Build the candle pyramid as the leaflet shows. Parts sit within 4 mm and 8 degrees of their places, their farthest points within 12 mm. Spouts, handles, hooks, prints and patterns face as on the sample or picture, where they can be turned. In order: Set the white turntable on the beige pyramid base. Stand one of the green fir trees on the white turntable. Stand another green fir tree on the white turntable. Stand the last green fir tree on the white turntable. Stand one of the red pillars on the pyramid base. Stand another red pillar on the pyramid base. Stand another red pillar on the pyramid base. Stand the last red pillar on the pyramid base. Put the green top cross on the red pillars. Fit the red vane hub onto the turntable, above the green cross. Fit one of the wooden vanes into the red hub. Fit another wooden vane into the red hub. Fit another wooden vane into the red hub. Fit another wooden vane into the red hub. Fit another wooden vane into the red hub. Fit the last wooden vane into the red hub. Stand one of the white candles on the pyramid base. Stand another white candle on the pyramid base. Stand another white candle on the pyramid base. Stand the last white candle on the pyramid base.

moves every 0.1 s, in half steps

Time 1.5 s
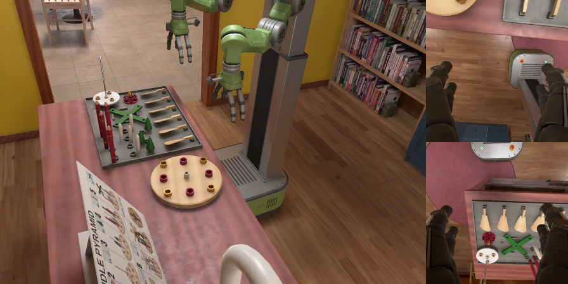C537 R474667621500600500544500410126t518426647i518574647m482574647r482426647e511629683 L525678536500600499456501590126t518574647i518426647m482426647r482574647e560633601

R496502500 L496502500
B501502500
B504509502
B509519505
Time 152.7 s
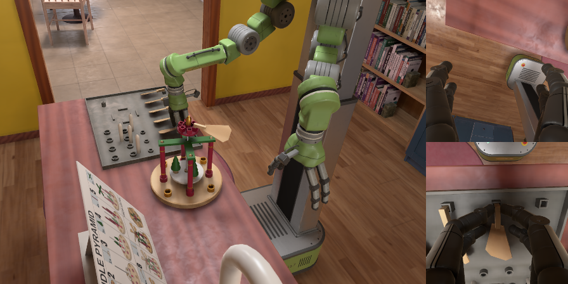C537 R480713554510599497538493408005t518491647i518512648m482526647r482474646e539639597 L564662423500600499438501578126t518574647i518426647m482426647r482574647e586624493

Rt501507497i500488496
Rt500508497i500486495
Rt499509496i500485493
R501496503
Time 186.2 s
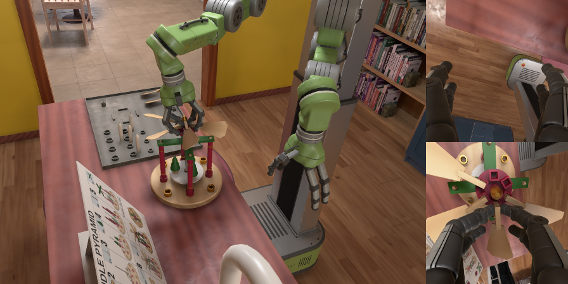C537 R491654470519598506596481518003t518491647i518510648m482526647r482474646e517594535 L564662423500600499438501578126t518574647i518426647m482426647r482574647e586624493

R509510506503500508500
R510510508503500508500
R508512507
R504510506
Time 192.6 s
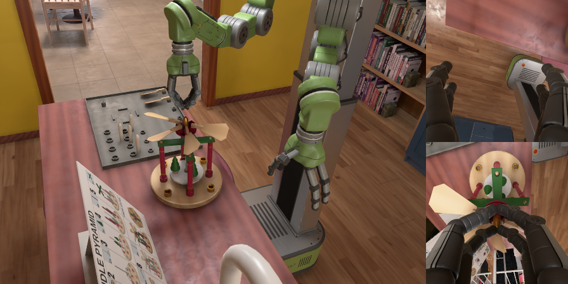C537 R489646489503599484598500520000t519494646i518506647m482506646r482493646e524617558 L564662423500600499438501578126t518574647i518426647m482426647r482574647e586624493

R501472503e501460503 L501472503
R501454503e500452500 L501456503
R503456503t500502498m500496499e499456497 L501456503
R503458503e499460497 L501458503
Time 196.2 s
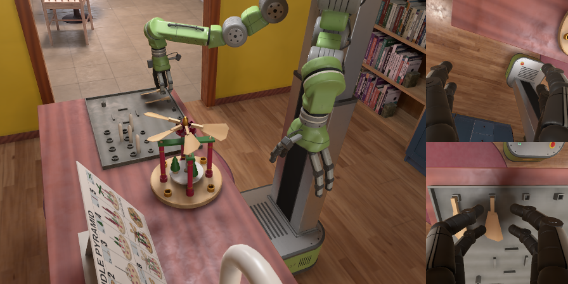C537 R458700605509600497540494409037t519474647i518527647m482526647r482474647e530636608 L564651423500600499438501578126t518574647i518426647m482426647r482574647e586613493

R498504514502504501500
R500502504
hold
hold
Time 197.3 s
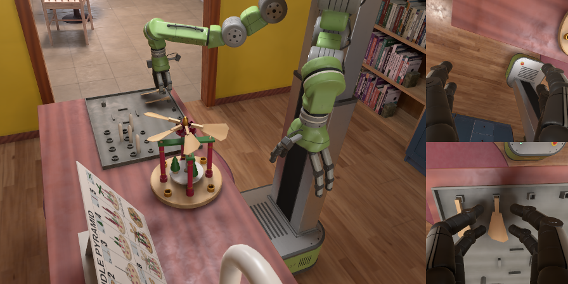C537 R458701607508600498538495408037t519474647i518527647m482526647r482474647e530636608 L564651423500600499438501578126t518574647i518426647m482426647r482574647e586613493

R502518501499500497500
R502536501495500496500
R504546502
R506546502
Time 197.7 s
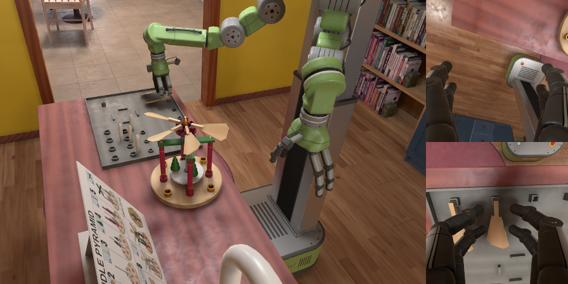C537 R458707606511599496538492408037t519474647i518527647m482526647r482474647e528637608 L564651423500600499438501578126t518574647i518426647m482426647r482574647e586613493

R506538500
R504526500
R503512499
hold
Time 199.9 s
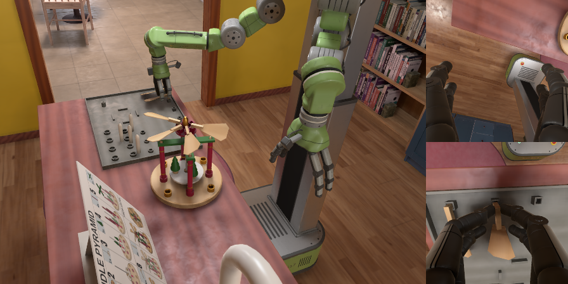C537 R458707606510599496536493407003t518492646i518511648m482526647r482474647e529638608 L564651423500600499438501578126t518574647i518426647m482426647r482574647e586613493

R503420493504520500500
R511418468506530500500
R519426437508538501500
R526436409508544501500
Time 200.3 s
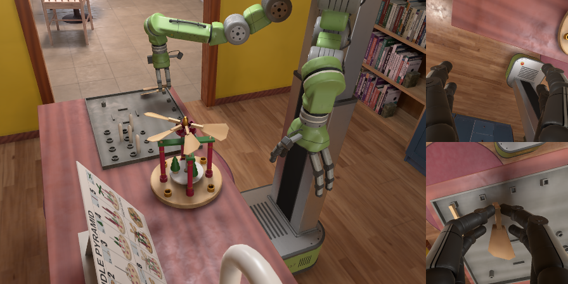C537 R460693599509600499518497402003t518492646i518511648m482526647r482474647e532633606 L564651423500600499438501578126t518574647i518426647m482426647r482574647e586613493

R531444396508544501500
R534448391508544501500
R533448388507546503500
R533448388505546504500
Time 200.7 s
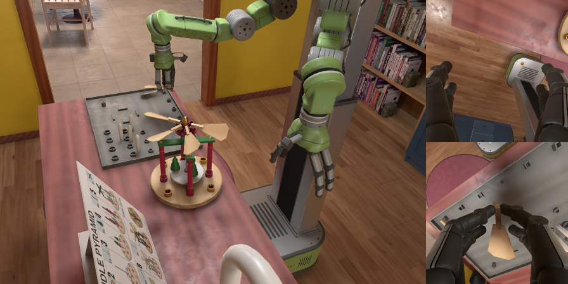C537 R466681574506600503482504402003t518492646i518511648m482526647r482474647e534626600 L564651423500600499438501578126t518574647i518426647m482426647r482574647e586613493

R534450389505546504500
R534448391505544504500
R532448390502544505500
R532448390501544507500e488472454
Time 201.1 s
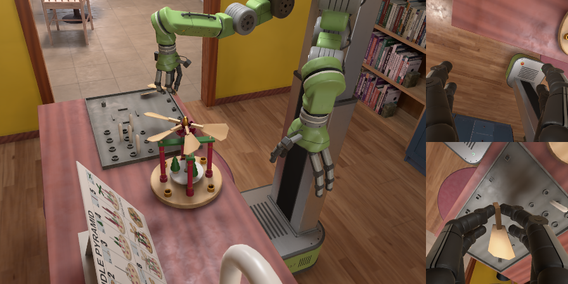C537 R472670551503600505452506412003t518492646i518511648m482526647r482474647e533618593 L564651423500600499438501578126t518574647i518426647m482426647r482574647e586613493

R534448391501544507500e487478447
R534448391501546507500
R534448391500546506500
R534448391499546508500
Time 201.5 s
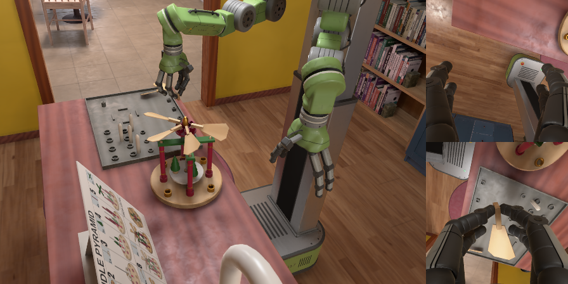C537 R477661531500600507429505429003t518492646i518511648m482526647r482474647e530611581 L564651423500600499438501578126t518574647i518426647m482426647r482574647e586613493

R533448392499544508500
R531450396497542507500
R530454400495542507500e493460432
R528470410495538507500e495478438
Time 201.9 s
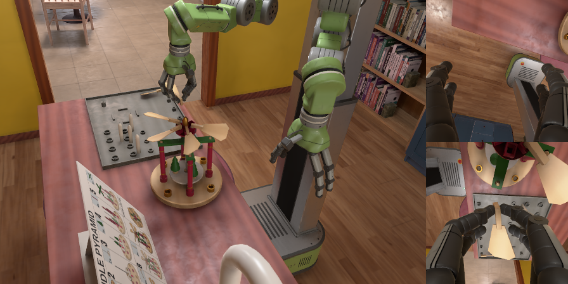C537 R484650506496600507410500457003t518492646i518510648m482526647r482474647e528600567 L564651423500600499438501578126t518574647i518426647m482426647r482574647e586614493

R525486422495532507500e497488443
R522498435496526505500e500492452
R517502448496520505500
R513504462497514503500
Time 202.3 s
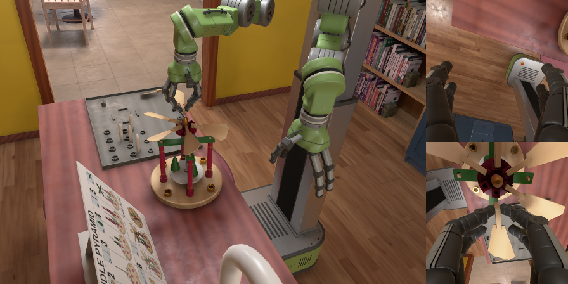C537 R487650492494600506404496474003t518492646i518510648m482526647r482474647e528598557 L564651423500600499438501578126t518574647i518426647m482426647r482574647e586614493

R508504475497510503500
R505502489497506501500
hold
hold
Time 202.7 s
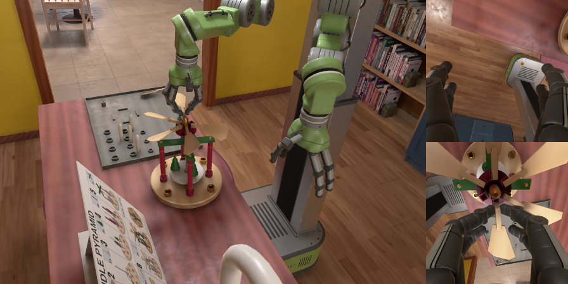C537 R488651489494600506403495477003t518492646i518510648m482526647r482474647e528597554 L564651423500600499438501578126t518574647i518426647m482426647r482574647e586614493

hold
hold
R502498505
hold
hold
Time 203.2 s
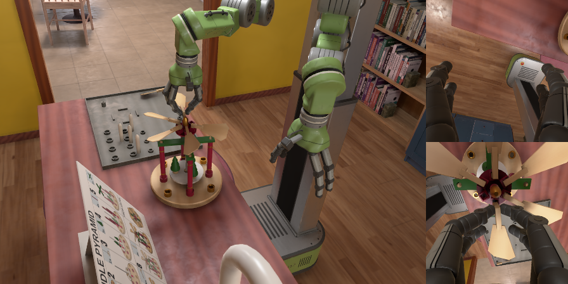C537 R488650490494600505403495477003t518492646i518510648m482526647r482474647e528597554 L564651423500600499438501578126t518574647i518426647m482426647r482574647e586614493

hold
R506508507491506511500
R509514510485512522500
R508516512486510518500
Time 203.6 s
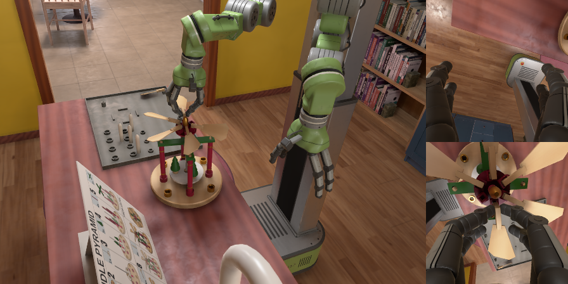C537 R489653490484599500403485483003t518492646i518511648m482526647r482474647e531602558 L564651423500600499438501578126t518574647i518426647m482426647r482574647e586614493

R505510509490504509500
R503514508490502503500
R503516508489502500500
R503516510490500498500
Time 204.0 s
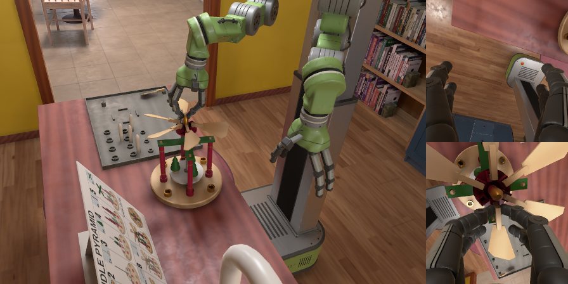C537 R489655491482598493403481486003t518492646i518511648m482526647r482474647e534607563 L564651423500600499438501578126t518574647i518426647m482426647r482574647e586614493

R503514510494500500500
R503510508
R502508505
hold
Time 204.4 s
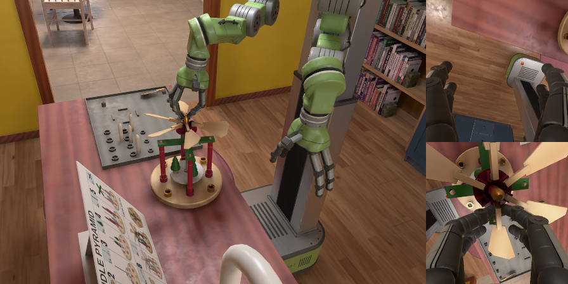C537 R489656492482598490403481486003t518492646i518511648m482526647r482474647e535609566 L564651423500600499438501578126t518574647i518426647m482426647r482574647e586614493

hold
R499502502506500496500t501500501i500498499
R499496502513498495500t500500501i500499500
R497488501524496488500t500499500i500499500r500499500
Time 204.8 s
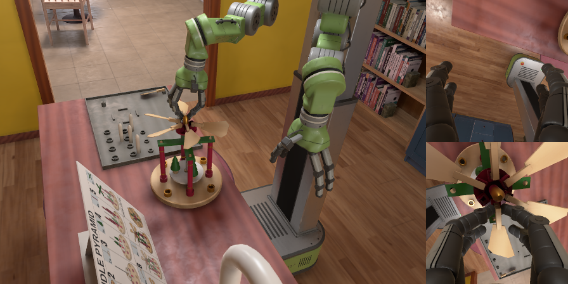C537 R489656492485599496402485484005t518491647i518512648m482526647r482474647e534607563 L564651423500600499438501578126t518574647i518426647m482426647r482574647e586614493

R496478498533494483500i500501500m500502500r500498500
R496472500530496484500t500500499m500501500r500499500
R497474501524496488500m500499500r500502500
R500484504514498493500m500496500r500504500
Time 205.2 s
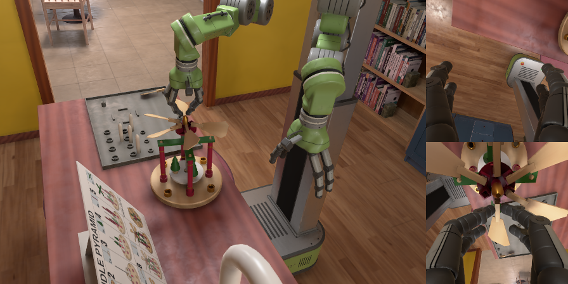C537 R488652491496599515402499480006t518491646i518513648m482526647r482474647e527594552 L564651422500600499438501578126t518574647i518426647m482426647r482574647e586614493

Rt500495500i500503499m500495500r500505500
Rt500494500i500505499m500495500r500505500
Rt501494501i500504499m500495500r500505500
Rt501502501i500494500m500497500r500503500
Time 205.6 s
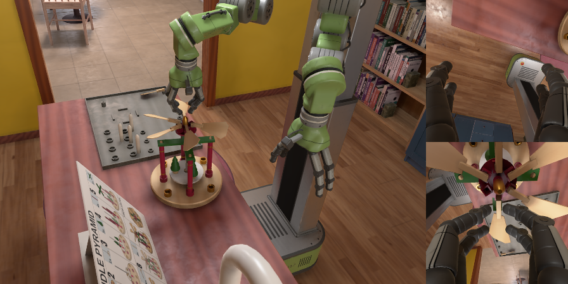C537 R489651492496599516402500480016t518485647i518516647m482521647r482480647e527593551 L564651423500600499438501578126t518574647i518426647m482426647r482574647e586614493

Ri500494500m500495500r500506500
Rt500505500i500494500m500495500r500506500
Rt500506500i500493499m500495500r500506500
Rt500506500i500494500m500494500r500506500
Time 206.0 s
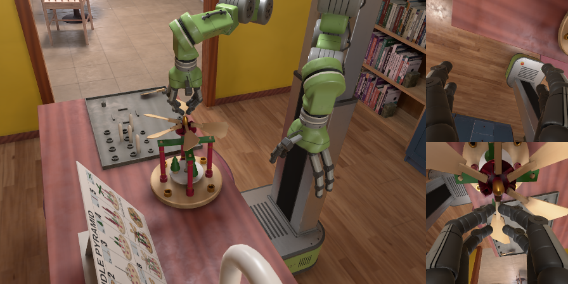C537 R489651492496599516402500480001t519491647i518508647m482515647r482486647e527593551 L564651423500600499438501578126t518574647i518426647m482426647r482574647e586614493

Rt500506500i500495500m500494500r500506500
R500498504m500494500r500506500
R498500499i500497499m500494500r500506500
R497504497m500494500r500506500e495506491
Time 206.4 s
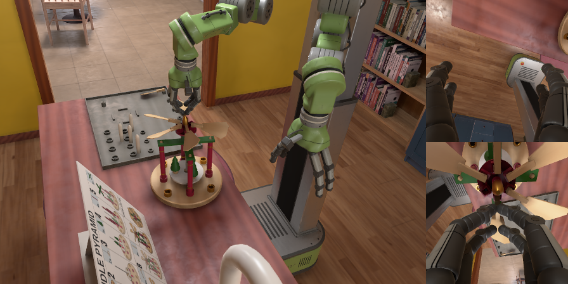C537 R488651491496599516402500480000t519494648i518507648m482508647r482493647e526593550 L564651423500600499438501578126t518574647i518426647m482426647r482574647e586614493

R500508500t500503498i500495498m500498499r500502499e498514495
R503514503t500507497i500490496m500493497r500507497e499522497 Le499500497
R504520506503500499500t500514493i500480490m500483491r500517491e501520498
R505528509504500500500t500527483i500463474m500466477r500534476e500520496
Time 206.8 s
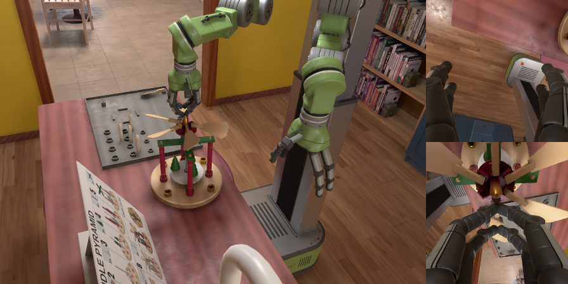C537 R488653491496599516402500480000t518496647i518506647m482506646r482495646e526596550 L564651423500600499438501578126t518574647i518426647m482426647r482574647e586614493

R505528509506500500500t500527482i500461472m500465475r500535474e499520493 Le499500497
R503528508507500499500t500528482i500460471m500465475r500535474e499518493
Re499514493
hold
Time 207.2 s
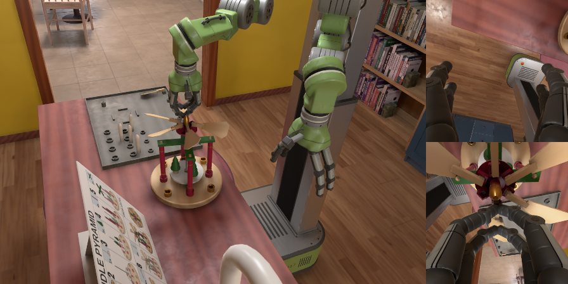C537 R488654492496598518402500480000t518497646i518506647m482505645r482496645e526597549 L564651423500600499438501578126t518574647i518426647m482426647r482574647e586614493

R503514503500500500500
R503500503498500499500
R503488503498498499500
R503478503e500498500 Le500498500
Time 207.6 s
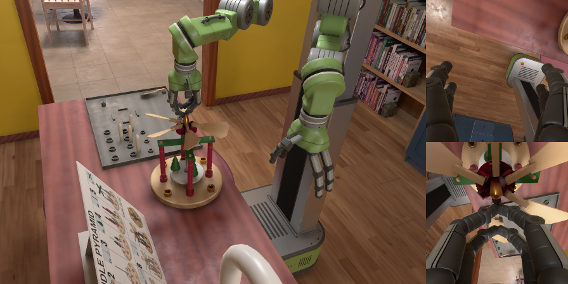C537 R488653491496599516402500479000t518497646i518506647m482505645r482496645e526597550 L564651422500600499438501578126t518574647i518426647m482426647r482574647e586614493

R503470503t500526483i500461472e499494497
R504472506e498490495
R502482505e497490497
Re497496497
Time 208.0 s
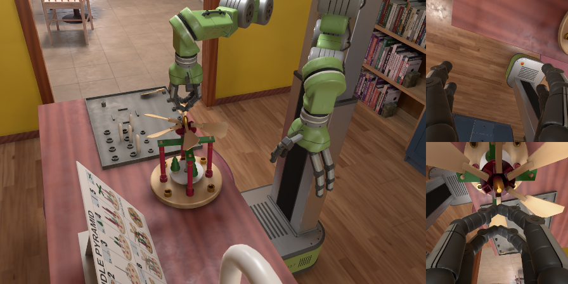C537 R489648492496599516402500479000t518497646i518506647m482505645r482496645e526596550 L564651423500600499438501578126t518574647i518426647m482426647r482574647e586614493

hold
hold
R501498503t500523485i500464475m500469478r500531478
R502500505t500517490i500473484m500477486r500523486
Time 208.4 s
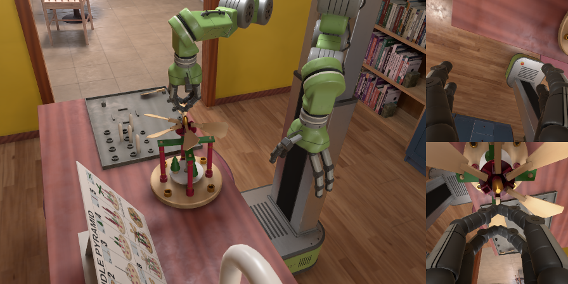C537 R488648491496599516402500479000t518497646i518506647m482505645r482496646e526596550 L564651423500600499438501578126t518574647i518426647m482426647r482574647e586614493

R500506504t500510494i500482490m500487492r500513492
R498516504500502500500t500502498i500493497m500497498r500503498
R497518501t500500498i500496498m500500499r500500499
R497518501m500500499
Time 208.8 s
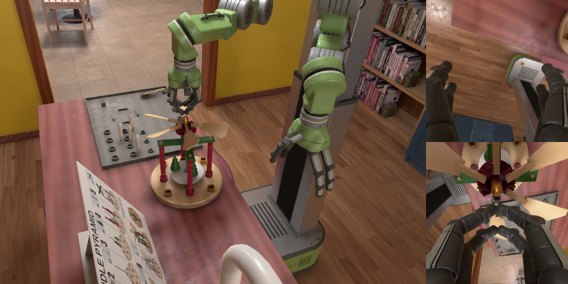C537 R488652491497599516402500480000t518493646i518506647m482507645r482494646e526597550 L564651423500600499438501578126t518574647i518426647m482426647r482574647e586614493

R501514503i500497498
R505512504
R506512507500500500500
R508514507502500501500
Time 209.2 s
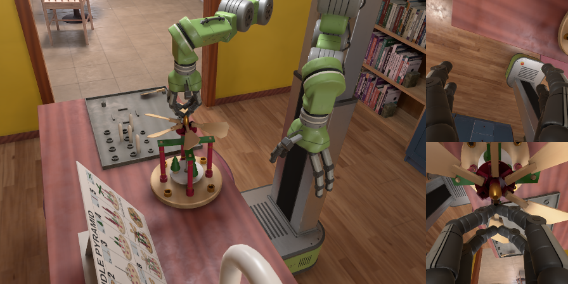C537 R488654492496599516402500480000t518493645i518505645m482508645r482494645e526599550 L564651423500600499438501578126t518574647i518426647m482426647r482574647e586614493

R505518509504500500500t500508497i500491496m500491497r500508496
R503524508507500499500t500518491i500477487m500477488r500522487
R501530507507500499500t500528484i500464476m500466477r500534476
R502534505509500499500t500528484i500464475m500467477r500534476
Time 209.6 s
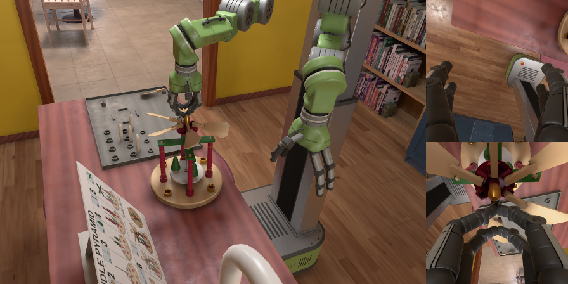C537 R488654492496598518402499480000t518495645i518505644m482505644r482496644e526599549 L564651423500600499438501578126t518574647i518426647m482426647r482574647e586614493

R502536505i500463475m500467477
Rt501527484
R503536508
R503534508505500498500t501528484r500534477
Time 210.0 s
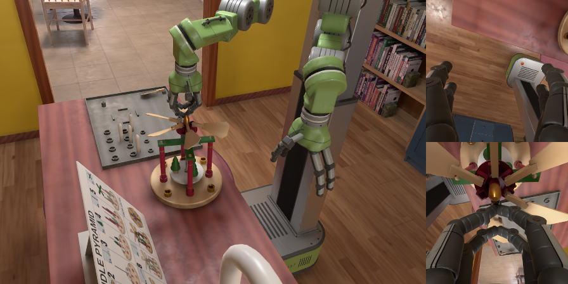C537 R488654492496598518402499480000t518495645i518505645m482505644r482496644e526598548 L564651423500600499438501578126t518574647i518426647m482426647r482574647e586614493

R504516506501500498500i500462475m500466477
R503498503496500498500
R501488503i500461474r500534476
R501478503t500528483e500492500
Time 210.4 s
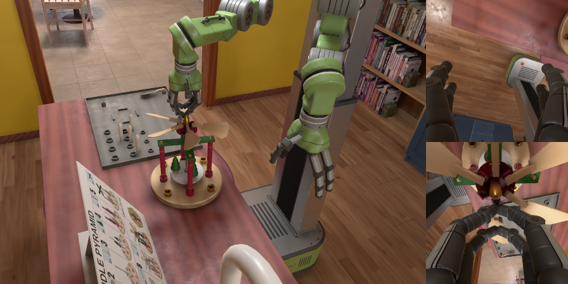C537 R488653491496599516402500480000t519496646i518505646m482505644r482496645e526599550 L564651422500600499438501578126t518574647i518426647m482426647r482574647e586614493

R503470503500500500500t500524485i500464476m500469480r500532479
R504470506t500521488i500469481m500473485r500527484
R504480506t500523486i500466478m500470482r500530481
R502492505t500526484i500463474m500467478r500533477
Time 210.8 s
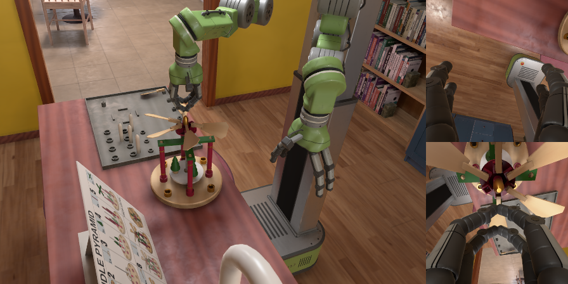C537 R489648492496599516402500480000t518496646i518506646m482505645r482496645e526596550 L564651423500600499438501578126t518574647i518426647m482426647r482574647e586614493

Rt500527482i500461472m500465475r500535475
Rm500466476
hold
Rt500521487i500469480m500473483r500527482
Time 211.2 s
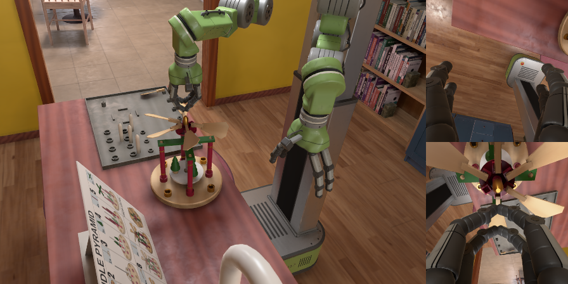C537 R489648491497599516402500480000t518496646i518505646m482505645r482496645e526596550 L564651423500600499438501578126t518574647i518426647m482426647r482574647e586614493

R501496509500502500500t500516489i500474483m500477485r500522485
R497492518500506500500t500500496i500492494m500495495r500505495
R489496537499512502500t500482500i500515500m500516501r500483501
R482506560497518501500t500477500i500525501m500524502r500476502
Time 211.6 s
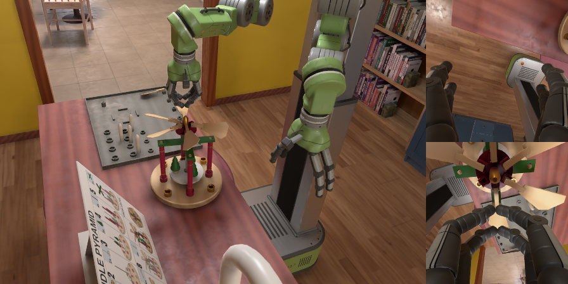C537 R487648496497599516401499485008t518486645i518510645m482512645r482489645e526596552 L564651423500600499438501578126t518574647i518426647m482426647r482574647e586614493

R476520585497524501500i500523503m500521503
R470528606498530499500t500491500i500513501r500488501e500536574
R465534618498532499500i500504500m500504500e503540579
R464534621499534502500t500501501m500501500r500499500e505538578
